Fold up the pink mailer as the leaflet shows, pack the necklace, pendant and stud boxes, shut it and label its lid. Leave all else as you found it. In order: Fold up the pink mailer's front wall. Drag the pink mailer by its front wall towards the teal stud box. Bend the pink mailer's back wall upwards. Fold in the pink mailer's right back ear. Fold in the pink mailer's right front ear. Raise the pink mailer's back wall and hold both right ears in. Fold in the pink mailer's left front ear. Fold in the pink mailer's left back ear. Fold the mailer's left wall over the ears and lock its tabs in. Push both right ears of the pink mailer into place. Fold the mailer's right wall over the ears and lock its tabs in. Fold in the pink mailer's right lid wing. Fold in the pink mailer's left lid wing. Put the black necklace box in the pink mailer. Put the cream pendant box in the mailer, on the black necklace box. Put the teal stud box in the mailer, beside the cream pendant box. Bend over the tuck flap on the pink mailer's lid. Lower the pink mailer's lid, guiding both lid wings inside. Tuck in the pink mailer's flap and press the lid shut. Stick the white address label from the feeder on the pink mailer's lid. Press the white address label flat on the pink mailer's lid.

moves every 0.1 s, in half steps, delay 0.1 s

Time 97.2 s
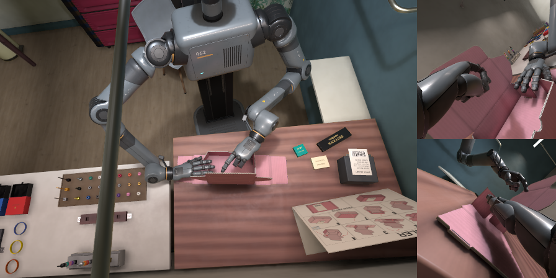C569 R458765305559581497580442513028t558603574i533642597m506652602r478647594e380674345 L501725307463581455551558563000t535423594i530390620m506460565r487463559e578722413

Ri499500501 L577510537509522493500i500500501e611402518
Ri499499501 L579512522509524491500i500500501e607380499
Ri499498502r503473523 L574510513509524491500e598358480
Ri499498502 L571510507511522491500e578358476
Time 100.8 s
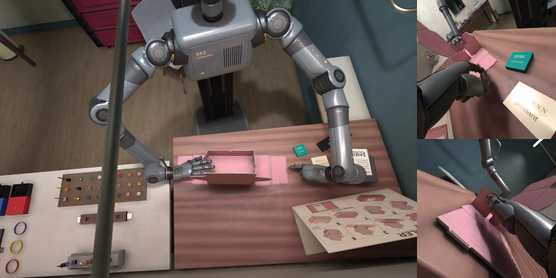C569 R458765305559581497580442513028t558603574i533643596m506652602r478645595e380674346 L581759301496600501598504481000t535423594i530390621m506460565r487463559e591689374

L498508496502504500500
L497508494500506500500
L497508494
L499510494502502500500
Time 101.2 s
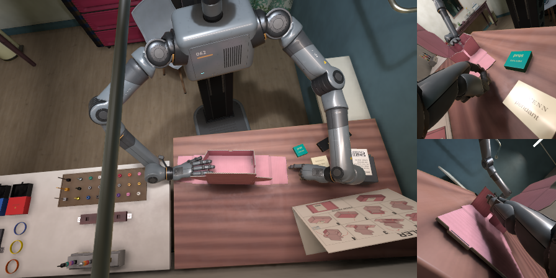C569 R458765305559581497580442513028t558603574i533643596m506652602r478646595e380674346 L580760301496600501597504478000t535423594i530390621m506460565r487463559e590689373

Rr503473523 L499510494
L497510494
Rr503472523 L500512496
L500502496
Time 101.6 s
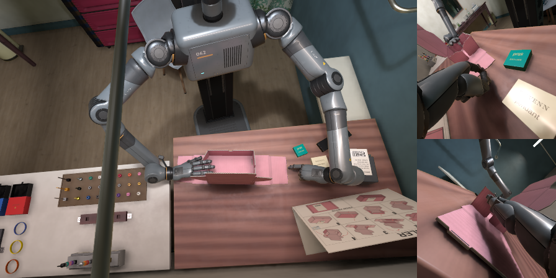C569 R458765305559581497580442513028t558603574i533643596m506652602r478646595e380674346 L580761301496600502597504477000t535423594i530390621m506460565r487463559e589689372

L499500494
hold
hold
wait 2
L494504497500500498500
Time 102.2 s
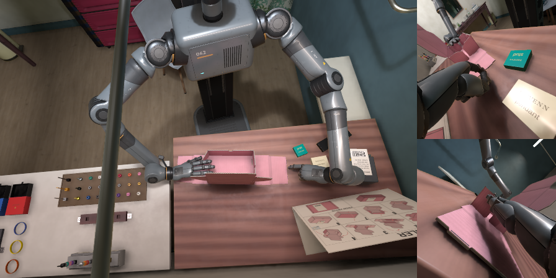C569 R458765305559581497580442513028t558603574i533643596m506652602r478645596e380674346 L580761301496600502597504478000t535423594i530390621m506460565r487463559e589689372

L486504498498500498500
L483504496
L485506496i500500499
hold
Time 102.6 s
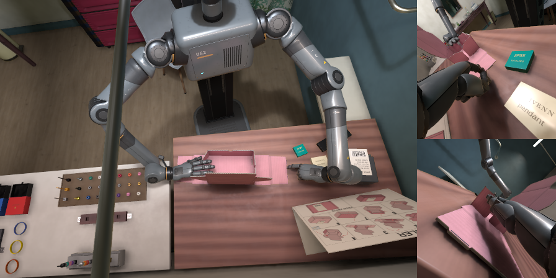C569 R458765305559581497580442513028t558603574i533643596m506652602r478645596e380674346 L578761301497600500597503477000t535423594i529391621m506460565r487463559e590690374

Rr503473522
Li500498499
Rr503474522
hold
Ri500500501 Li500497499
L497508492500500500500
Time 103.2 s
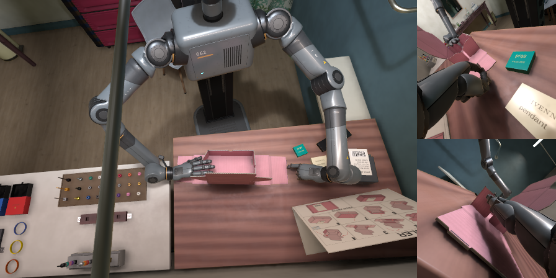C569 R458765305559581497580442513028t558603574i533643596m506652602r478645596e380674346 L578761301497600500597503477000t535423594i529394621m506460565r487463559e590690374

L497508494496500513500i500496499
Ri499497503 L497508494489500524500
Ri499496504 L498504496480502521500
Ri500498503 L498498498473502513500i501494499
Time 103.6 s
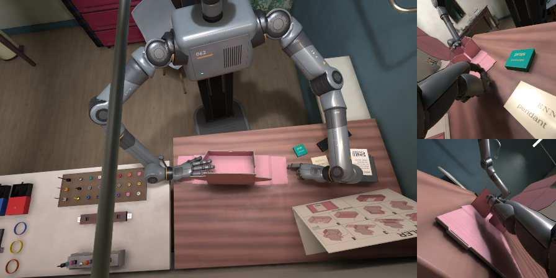C569 R458765305559581498580442513028t558603574i533644595m506652602r478645595e380674346 L578761301488599496597511477000t535423594i529394621m506460565r487463559e590691374

L498494500469500512500
Rr503473523 L496494500469498512500i501492498
Ri499500500 L497498506481486508500i501491497
Ri500499501 L500502512493474507500i501492497
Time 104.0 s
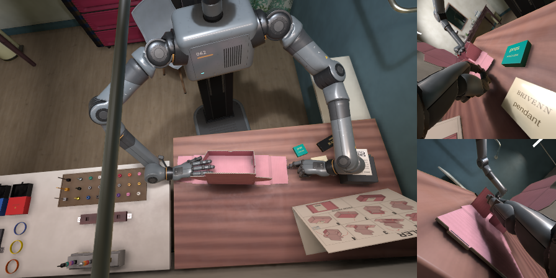C569 R458765305559581498580442513028t558603574i533644596m506652602r478645595e380674346 L578760302479594473596514474000t535423594i529394623m506460565r487463559e597694388

Rr504472523 L498502514499468506500i501489495
L496502517501466506500i501489495e524498562
L494504517501466506500i501491496
Ri500499502 L494504517501468506500i501491496
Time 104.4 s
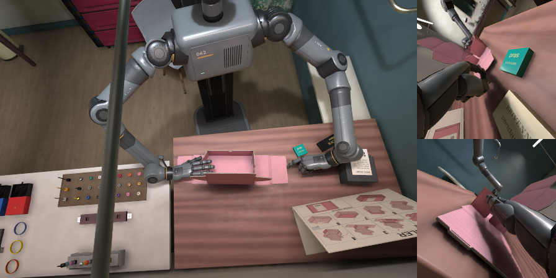C569 R458765305559581497580442513028t558603574i533644596m506652602r478645596e380674346 L579759305482593467598517494000t535423594i529392622m506460565r487463559e601695399

L492504515501468506500i501490495
L490504513503470508500
R494540503i500499501 L486506502508490513500i501489495
L482508486514512518500
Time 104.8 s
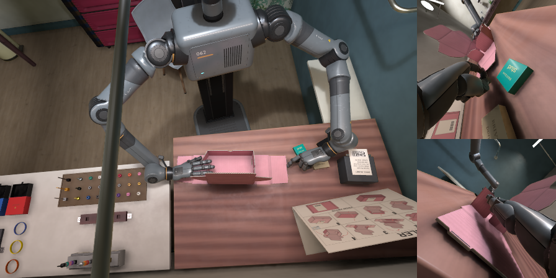C569 R458765305559581497580441513029t558603574i534644595m506652602r478644596e380674346 L579759309486592464596521518000t535423594i529392621m506460565r487463559e604694411

L479510476519522522500
Ri499498503 L475510477519524522500
Ri499497503 L474508483521520522500i501487495
Ri499497503r503474521 L474504487523518519500
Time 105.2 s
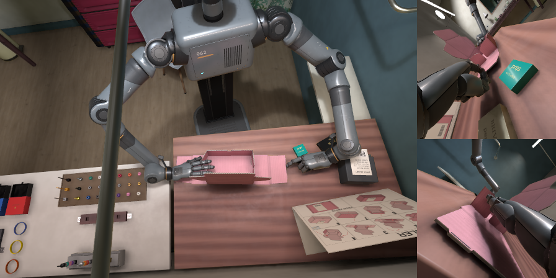C569 R457765305560580497580441513029t558603574i534645594m506652602r478644597e379674346 L577761308469592477594534509000t535423594i529394622m506460565r487463559e599697398

Rr503474521 L468502488521518520500i502485494
Ri499497503 L462496489517516522500i501489494
Rr503475521 L465484494511512525500i501494496
Ri499497504r503475521 L459478497505510526500i500497498
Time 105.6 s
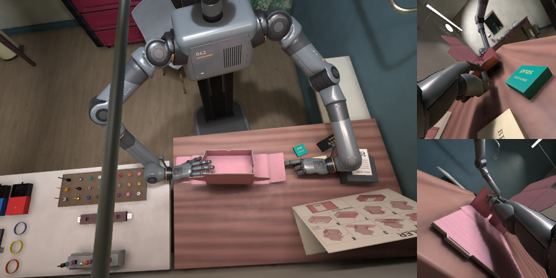C569 R457765305560580497580441513028t558603574i533642596m506652602r478644597e380674346 L570760307451587495587549503000t535423594i531380617m506460565r487463559e591698383

R497540504i499497504r503475521 L458474499503508524500i500501500
Ri499497503r503475521 L455472498503506522500i500502502
Ri500499502r503475521 L453474498502504518500i500503502
Ri500499501r503475521 L451472498500502514500i500503501e506508517
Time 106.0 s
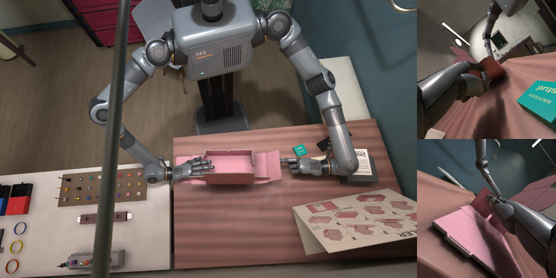C569 R458765305559580498580441513027t558603574i533641598m506652602r478645596e380674346 L559753308435576501576565499000t535423594i530381617m506460565r487463559e587700380

Ri500499501r503475521 L451472498501502510500i500503501e511506521
R495540505i500498502r503475521 L455474496501500506500i500502501e508508517
Rr503475521 L471486494500500504500i500503501
Rr503475521 L489496495i500503501
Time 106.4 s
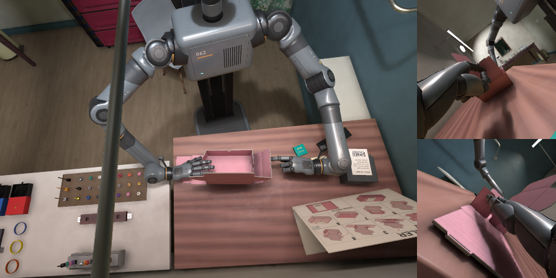C569 R458765305559580498580441513028t558603574i533642597m506652602r478645596e380674346 L550746308430572501572570498000t535423594i530386619m506460565r487463559e589701384

Rr503475521 Li500503501
Rr503475521 L501504494i500502501
Rr503475521
Rr503475521 L499504494i500501500
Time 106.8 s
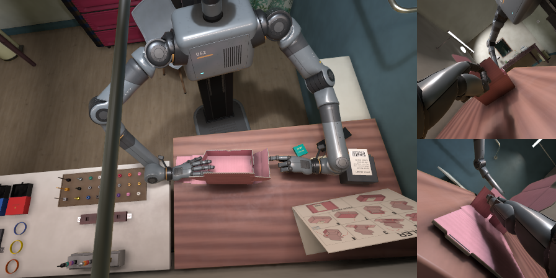C569 R458765305559580498580441513028t558603574i533643596m506652602r478645596e380674346 L549746308430571501571570498000t535423594i530390621m506460565r487463559e589701384

Rr503475521 Li500499500
Rr503475521 Lt500504505i500499500m500500502
Ri499498503 Lt497524522i500500501m500501517r500503509
Lt492550531m500480548r500496537
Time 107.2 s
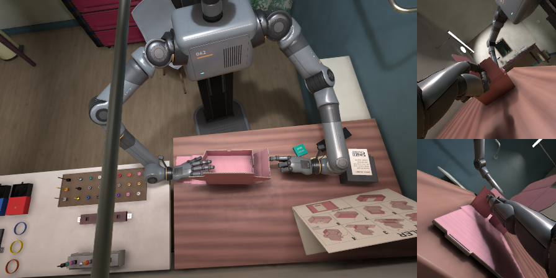C569 R458765305559580498580441513028t558603574i533643596m506652602r478645596e380674346 L549746308430571501571570498000t535425597i529391621m506460566r487463560e589701384

Rr503476521 Lt488570524i500503502m500451555r498465559
Ri499498503r503476521 Lt485565508i500504502m500439539r495438550
Ri499498502r503476521 Lt489542498i500504502m500452513r495436523
Ri500499501r503475522 Lt493522495i500501500
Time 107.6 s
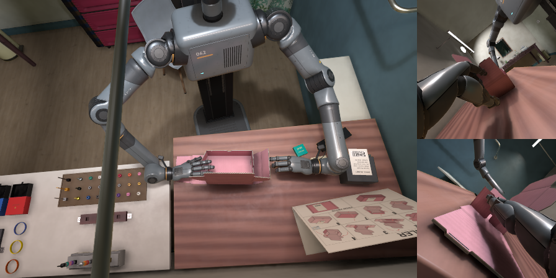C569 R458765305559581498580441513028t558603574i533644596m506652602r478646595e380674345 L549746308430571501571570498068t524491627i529393623m506419624r486434619e589701384

Ri499496504 Lm500489499r499484498
Ri499498502r503475521 Lm500495499r499494499
Ri499497503r503475521
Ri500499500r503475521
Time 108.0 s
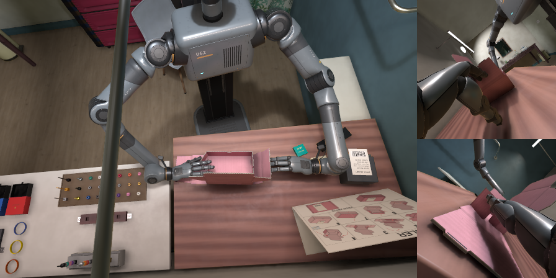C569 R457765305559580498580441513027t558603574i533641599m506652602r478645596e380674345 L549746308430571501571570498096t517512622i529398625m506395625r482394621e589701384

Ri500500499r503475521 L493500495t500491502i500501500m500502500r500503500
Ri500501498r503475521 L469486494t500489502i499507500m500508500r501509500
Ri500501497r503475521 L449474492i499508500m500512500r501511500
Ri500502497r503475521 L443478493t500494500i500503499m500504500r501510500
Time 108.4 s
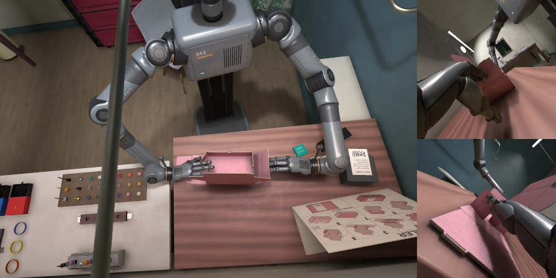C569 R458765305559580498580441513026t558603574i533639601m506652602r478644596e380674345 L546744308430571501571570498089t517506623i528402626m506398625r482397621e589702385

Ri500502496r503475521 L447488497i500501499m500504500r500504500
Ri500502495r503475521 L449494496t500497501i500499500r500502500
Ri500503494r503475521 L449500496500500498500t500489501i500505500m500506500e499504504
Ri500503494r503474521 L449502496499500494500t499500500i500499500m500501500e500500502
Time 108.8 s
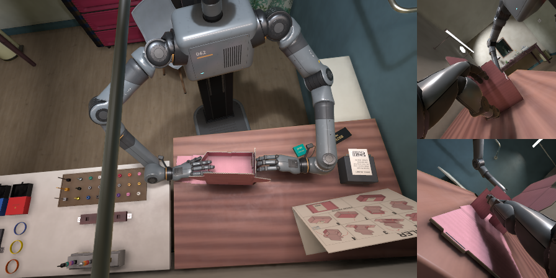C569 R458765305559580497580441513027t558603574i533641599m506652602r478645596e380674346 L534740308430571501571570498076t517500624i528408625m506406625r483406621e589704387

Ri500502496 L455502496501500494500i500497499e498502500
Ri500499502 L471504496t500505499i501494499m500497500
Rr503474522 Li500498499m500496500
R494538503r503474522
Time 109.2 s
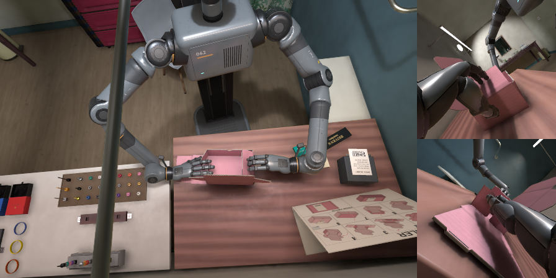C569 R458765305559581497580442513028t558603574i533643595m506652602r478645595e380674346 L526740308432573501573568498074t517499624i528407625m506409624r483406621e589704387

Rr503474522 Li500501500m500496500
Ri500499502r503475522
Rr503475522 L497504494t500498500i500504500m500501500r500501500
Rr503475522 L485508494501500494500t500495500i499507500m500505500r500504500
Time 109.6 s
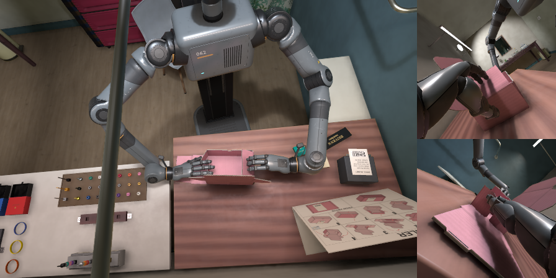C569 R458765305559581497580442513028t558603574i533642596m506652602r478646595e380674346 L526740308432573501573568498075t517499624i528407624m506407624r483406621e589704387

Ri500500501r503474523 L471510494500500488500t500495500r500504500
L467514494500500482500t500495500i499507501m500505501r500505500
L469516496499500478500t500495500i499506500m500505501r500505500
Ri500498503r503474523 L477514495499500474500t500496500i499505500m500505501r500505500
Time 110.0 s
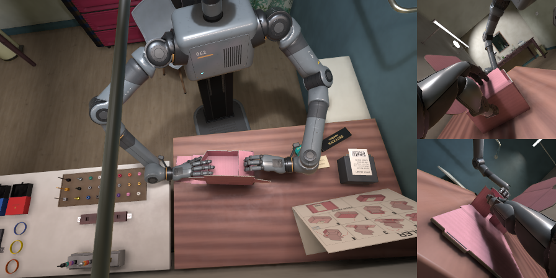C569 R458765305559581497580442513029t558603574i534644595m506652602r478646594e380674346 L521741308438578501578562498064t517494624i527415625m506413624r484411621e589704386

Ri500497504r503474523 L483514494499500472500t500496500i500505500m500505500r500505500
Rr503474523 L487514494498498470500t500496500i500505500m500505500r500505500
Ri500497503r504473523 L489516493498498466500t500496500i500505500m500505500r500505500e514472486
R497540504i500496504 L491518493494500467500t500501500i500505500m500505500r500505500
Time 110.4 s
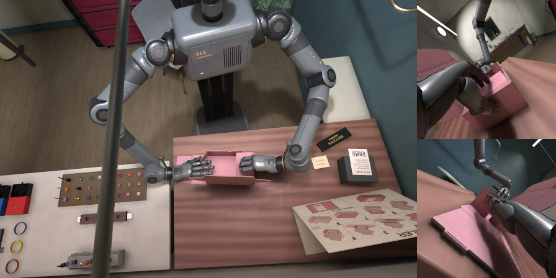C569 R457765305559581498580442513028t558603574i533643597m506652602r478646594e380674346 L518744308455589500589545497053t517490624i526422625m506419624r484417621e591700385

Ri500500499 L493522493490500469500t500497500i500501500m500501500r501507500
Rr503474522 L497524492484498472500t500493500i500502500r501507500
Rt499500500i500503495 L499524490479496474500t500491500i500502500m500501500
Ri500503495r503475522 L501522490475496477500i500504500r500504500
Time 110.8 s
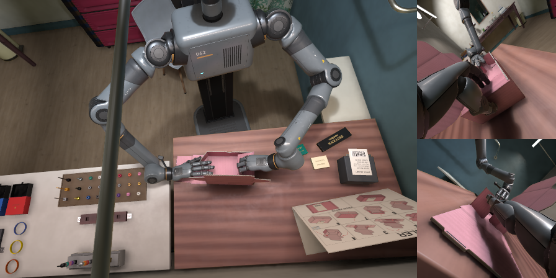C569 R457765305559580498580441513027t558603574i533640600m506652602r478645595e380674345 L517748307480597490598520496047t517487624i526425625m506422624r485426621e594695383

Rt500500501i500503495r503475522 L503522492473496481500t500494500i500504500m500503500r500504500
Rt501500500i500502495r503475522 L505522491472496483500t500494500i500504500m500503500r500504500
Ri500502495r503474523 L505520491470496488500t500494499i500504499r500503500
L507516491469496492500t500495499i500505499m500503500r500503500
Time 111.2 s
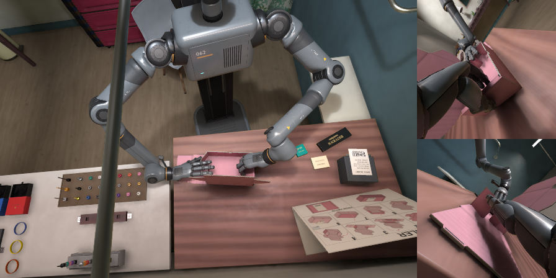C569 R458765305559580497580441513028t558603574i533642597m506652602r478647594e380674346 L518751306494595469600505496038t517481624i526428625m506425624r485430621e596695388

Ri500500499r504473524 L507516491467496494500t500494499i500506499m500503499r500503500
Ri500498503r504473524 L507514489469498496500t500494499m500503499
Ri500499503r504473524 L507514489471498498500t500493499i500505499m500503499r500502500
Ri500499502r504472524 L507512491472498500500t501493499i500505499m500503500r500502500
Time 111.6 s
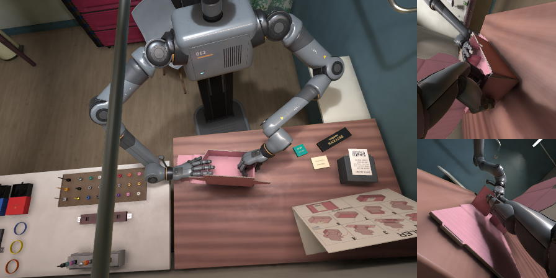C569 R458765305559581497580442513028t558603574i533642595m506652602r478647593e380674346 L519752305498586450600500497031t517477623i525432624m506428624r486433621e597698394

Rr504472524 L509510491474500499500t501493499i500506499m500503500
Ri500499502r504472524 L509510491478500499500t501492499i500506500m500503500r500502500
L507510491484500500500t501492499i500507499m500503500r500502500
Rr504473523 L503508492490500501500t500492499i499507499m500504500r500503500
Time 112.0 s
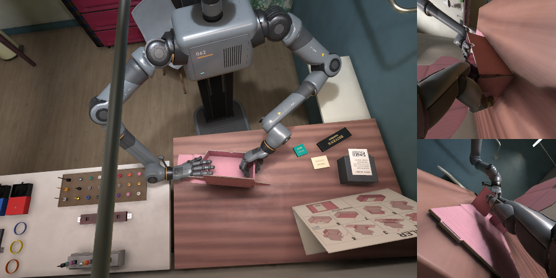C569 R458765305559581497580442513028t558603574i533642597m506652602r478646595e380674346 L521753304499574433600499498020t517471622i525436624m506433623r486436621e598702403

Ri500501500r504473523 L503508492t501491498i499508499m500504500r500503500
Rr504473523 Lt501490497i499508498m500504499r500504500
Ri500501499r504473523 L501506494t502488497i499508498m500504499r500504500
Ri500499501r504473523 Lt502488497i500507498m500504499
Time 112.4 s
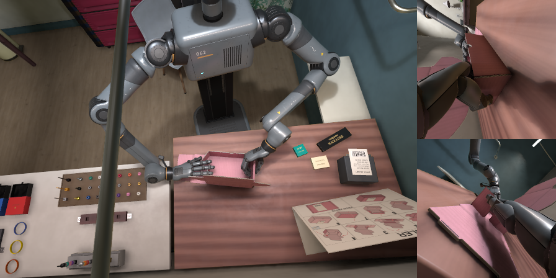C569 R458765305559581497580442513028t558603574i533644596m506652602r478646595e380674346 L522753303499571430600500498012t516468622i525442623m506437623r486439621e597702404

Rr504473523 Lt502488497i500506498r500502500
Rr504473523 Lt502486496i500507498m500503500r500503500
Ri500501499r504473523 Lt503485496i499508498m500503500r500504498
R495538505i500500499r504473523 Lt503484495m500504500r500505498
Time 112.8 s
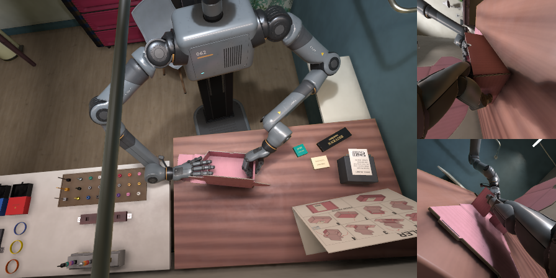C569 R458765305559581497580442513028t558603574i533643596m506652602r478646595e380674346 L522753303499571430600499498006t516465622i524444623m506441622r486442622e598702404

R495526505i500501499r504473523 L497508494501500510500t503486496
R497508504r504473523 L497510494503500524500t502491497i500504498m500501500r500503499
R498494502i500499501r503474522 L497512494504500532500t502494498i500502499m500499500
R498486502r503478517 L498514496502500532500t503495499i501500500r500503499
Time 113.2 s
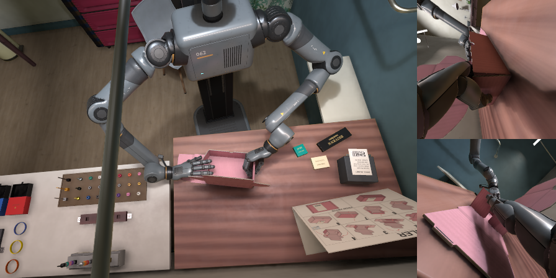C569 R458762305557582498582443512029t558603574i533644595m506652602r479636605e378671346 L522753303488571430599514497006t514466622i524446623m506442623r486440622e600698403

R498492500r503480514 L500514498503498522500t504496500i500499501
Rr502487508 L502512498503498510500t504497500i500498501m500499500r500504498e508478485
Rr501493505 Lt503497500i500499500m500499501r500504499
Rr501495503 Lt503497500
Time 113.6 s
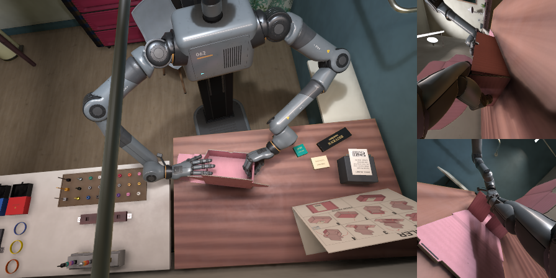C569 R457760306555583499583445511028t558603574i533643596m506652602r480626613e377668347 L521754303482569430597523498009t515468623i524444624m506441623r486439622e603693400

Rr501497502 Lt502498500r500503499
R500510498r501500500
R500506498r501500500
R500504498r500502499
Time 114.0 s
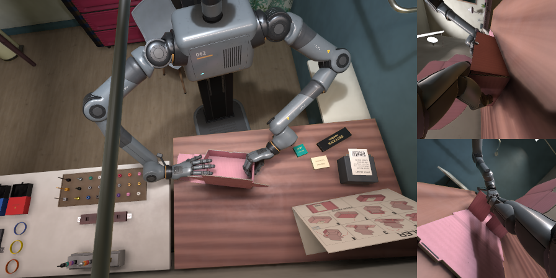C569 R457760306555584499583446511028t558603574i533643596m506652602r480630611e377668347 L521754303482569430597523498009t515468623i524444623m506440624r486438622e603693400

R500502500r500503498 Lr500503499
Rr500505497 Li500499501
R500502498r500505496
Rr500505496
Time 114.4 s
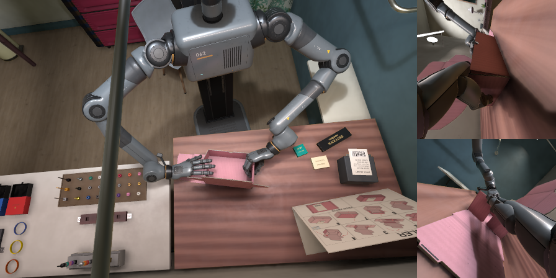C569 R457760306554584500584446510028t558603574i533643596m506652602r479636606e377668347 L521754303482569430597523498010t515468623i524444624m506440624r486438622e603693400

Rr500504495 Lt502498500r500502499
Rr500505495
Rr500505495 L502512500t502492498i500504499m500501500r500503499
Rr500504495 L502516500t503486495i499507497m500503498
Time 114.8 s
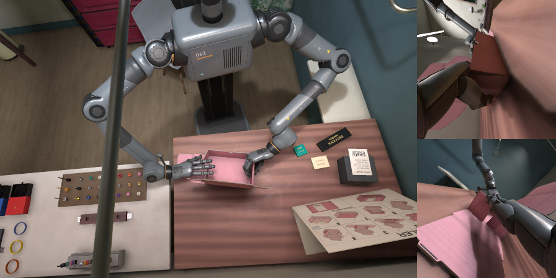C569 R457760306554584500584447510028t558603574i533643596m506652602r479640602e377668347 L521754302482569430597523498010t516468623i524443624m506440624r486437621e603693400

Rr500504495 L502520500t503484495i499507497
Rr500502497 L500524500t503484495i499507498m500505499
Rr500503496 L500528500r500504499
Rr500503495 L500532500
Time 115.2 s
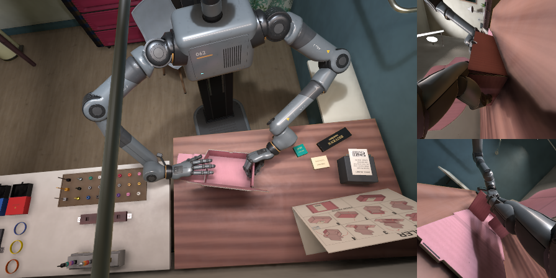C569 R457760306554584500584447511028t558603574i533643596m506652602r478642600e377668347 L521755302482569430597523498005t514466622i524447624m506442624r486437622e602693400

Rr500502497 L500534500i500506497m500504498
Rr500500499 L500536500
hold
Rr500503497 L500536500
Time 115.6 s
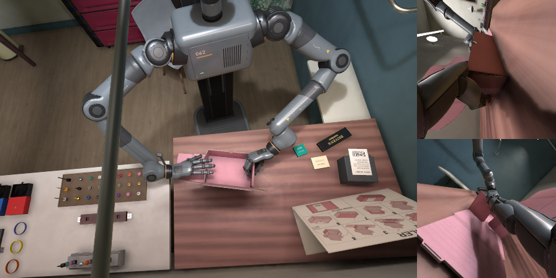C569 R457760306554584499584447511028t558603574i533643596m506652602r479641601e377668347 L521755302482569430597523498005t513465622i524447623m506442624r486437622e602693399

hold
Rr500504495
Rr500503496
Rr500503496
